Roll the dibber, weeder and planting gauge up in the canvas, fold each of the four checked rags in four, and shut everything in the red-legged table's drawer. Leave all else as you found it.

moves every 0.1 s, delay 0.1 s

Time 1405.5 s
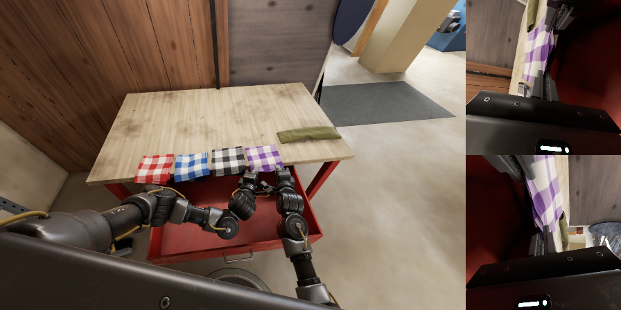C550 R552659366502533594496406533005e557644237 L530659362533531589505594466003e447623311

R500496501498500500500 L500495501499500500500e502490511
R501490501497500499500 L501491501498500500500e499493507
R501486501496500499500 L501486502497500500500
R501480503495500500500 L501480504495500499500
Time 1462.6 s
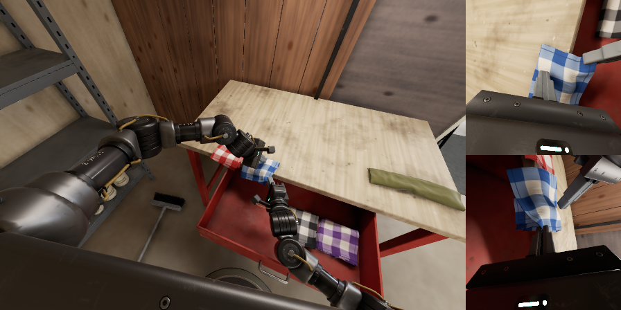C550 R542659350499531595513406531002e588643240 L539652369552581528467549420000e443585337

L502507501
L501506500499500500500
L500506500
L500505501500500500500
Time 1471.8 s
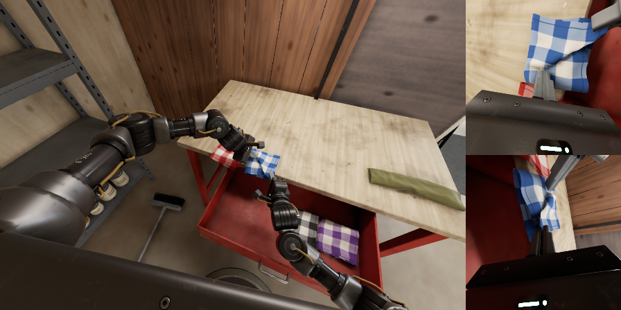C550 R543656354498531595513406531002e589642244 L527652376546583531466549419000e436582338

L499488498501500499500
L499492498
L500494499
hold
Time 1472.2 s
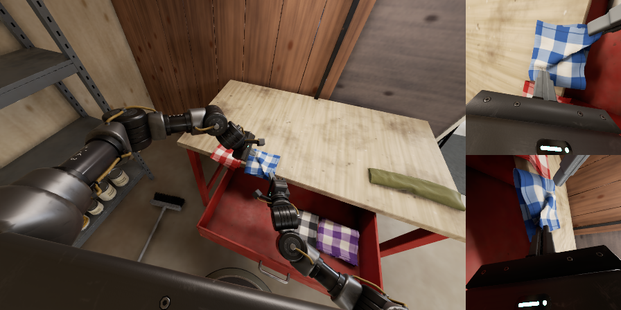C550 R543656354498531595513406531002e589642244 L527648375547582532467550420000e434579339

L500499500
hold
hold
R500500499 L499500499501500500500
R501501499 L499500497501500500510
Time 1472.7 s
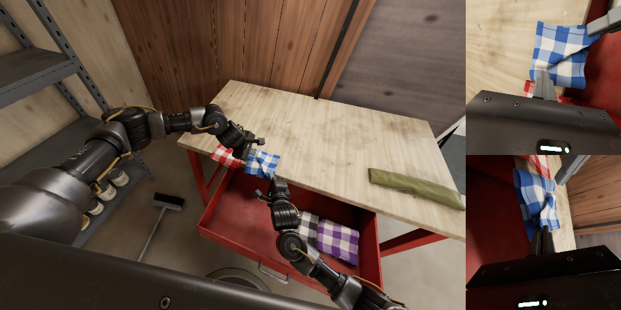C550 R543656354498531595513406531002e589642243 L527647375547582532467550420000e434579339

R502502498 L497500495501500499506
R504502498 L496500493502500499508
R504502497 L495500492503500499500
R504503497 L496500490503500499500
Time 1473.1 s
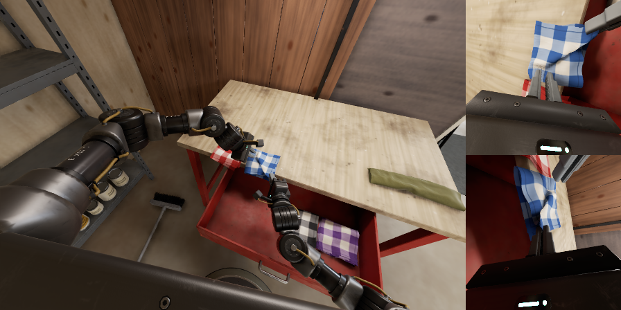C550 R544657353498531595513406531002e590642243 L525647373548581534467552421006e431580338

R505503497 L495500489504500498504
R505501498500500500510 L494500488505500498510
L493501486506500498500
R501498500500500500517 L492501484507499498508
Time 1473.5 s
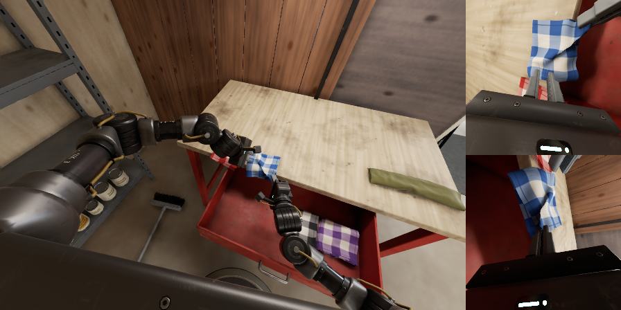C550 R546657352498531595513406531011e592641242 L523647369549578539469558425016e425583337

R501497500 L492502482508499497500
R501497499500500500506 L492502483509500497509
R499497496 L493503484509500497500
R498498493500501500505 L493504485510499497509
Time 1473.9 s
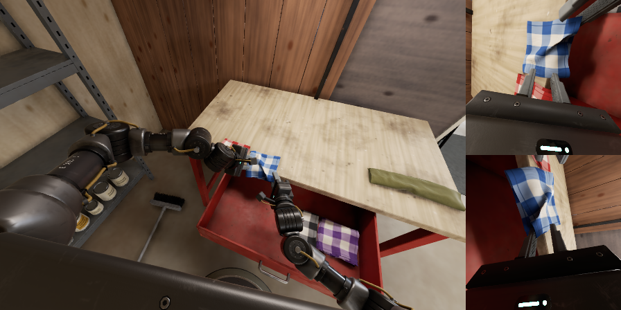C550 R546657352498532595513406531027e592641241 L520648362552571548471567432033e418589333

R498499491 L493506486510499496500
R497500491500500500510 L494506488511499496509e485518485
R497501491 L495508491511499496500
R497502492500500500510 L496509493511500496508
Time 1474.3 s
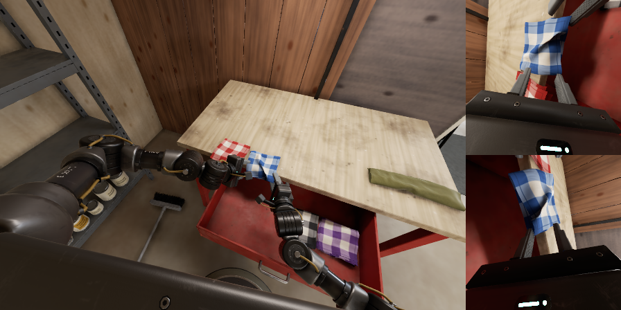C550 R545656348499532595513406531042e591642238 L517651356554561558476578442051e413597327

R496504494 L497511497511500495500
R495504496500500500512 L498511500511500495510
R495506497 L499513501511500495500
R495508499500500500514 L500514502511500495510
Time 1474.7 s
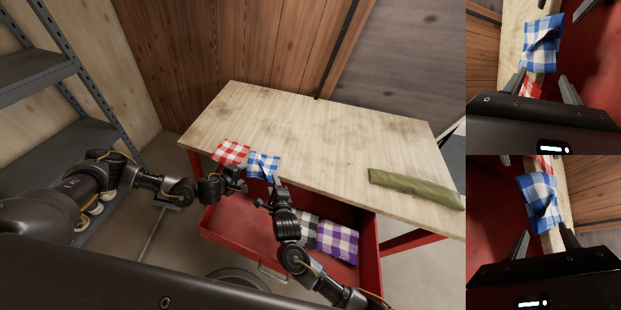C550 R544658346499532595513406531065e590643237 L516656355558548566480587454069e413606321

R495509501 L501514503510499496500
R495509502 L501512503509499496500
R496506502 L501510502507500497500
R498504501 L501506501504500498500
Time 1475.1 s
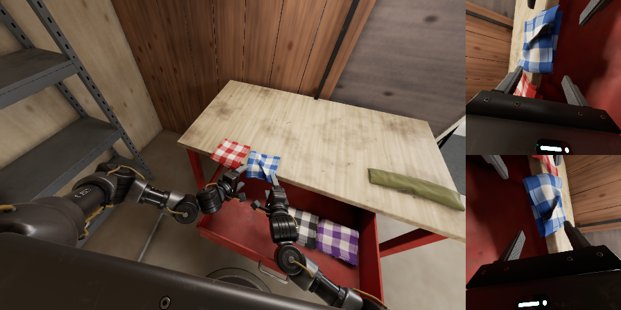C550 R541662346499532595513406531079e587643237 L516661356560536572486593466079e416614316

R499502500 L501502501502500499500
R500501500
hold
hold
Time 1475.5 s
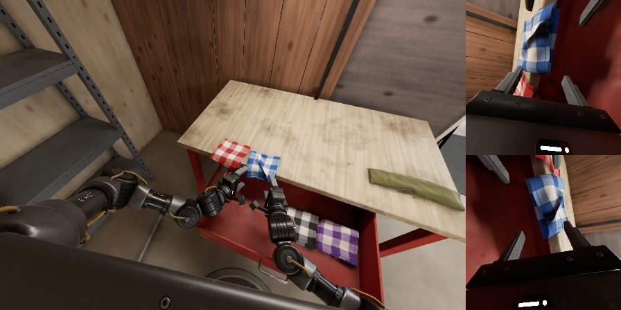C550 R541663347499532595513406531079e587643237 L516662356560533573487594469079e417615315

R501500502500500500503 L502500502500500500504
R502500504500500500508 L504500504500500500510
R504499508 L507500508
R504499510 L509500510500500500507e510497507
R504499512 L511500511
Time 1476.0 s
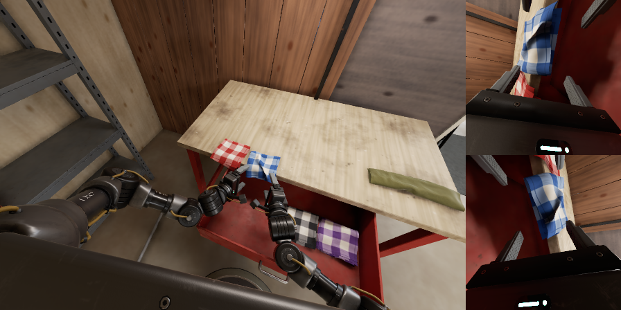C550 R542662349499532595513406531087e588643239 L518662358560533573487594469090e419614316

R504500514 L511500512
R504499515 L510499512
R503499514 L509499512
R503499514 L510499512
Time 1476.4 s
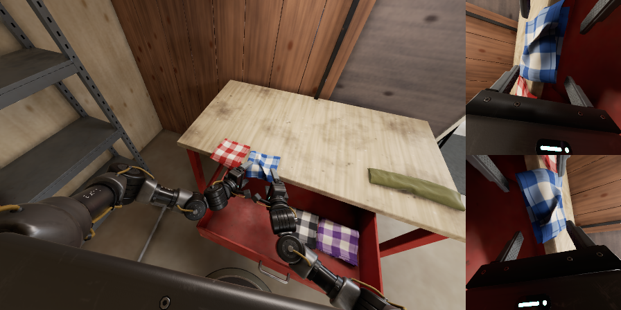C550 R544662354499532595513406531087e588642244 L523662363560533573487594469090e423613318

R503499514 L509500512
R503499514 L509499512
R503498513500500500496 L509499511500500500494
R502498509 L507497508
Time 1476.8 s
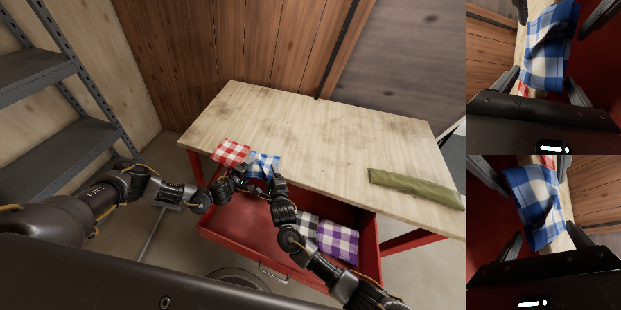C550 R545662360499532595513406531087e588641248 L527662368560532573487594469090e427612320

R501496505500500500491 L503495504500500500488
R500495501 L501494500
R499495498 L499494497500500500486
R498497496 L498496495
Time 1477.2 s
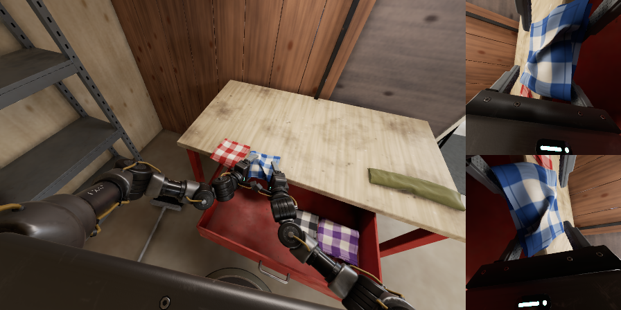C550 R545660362499532595513406531078e588641249 L528660370560533573487594469088e427611321

R497498494500500500495 L497498494500500500491
R497498493e502500498 L497498493
R498497493500500500491 L497497493500500500491
R498496494 L498496493e498497502
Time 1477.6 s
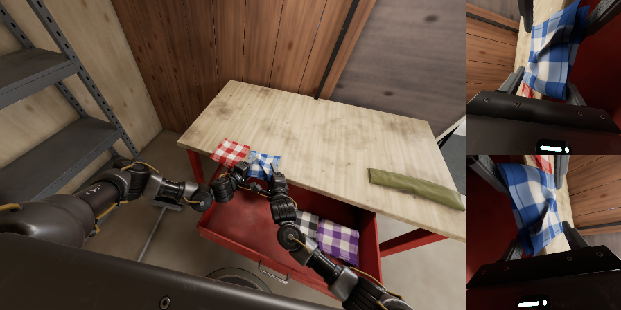C550 R544659360499532595513406532066e589641248 L527659367560533573487594469066e425612320

R498495495500500500490 L498495494500500500490
R498494496 L497494495
R499494497500500500491 L498494495500500500491
R499495497 L498494496
